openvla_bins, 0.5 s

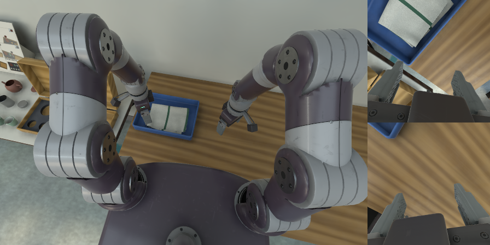R 182 10 729, 0 47 88, 79 -54 29, 85. L -160 -46 755, 0 46 89, 30 84 -44, 85. Base. Head 8 62. Camera 878, 0 -47 -88

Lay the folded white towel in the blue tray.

done
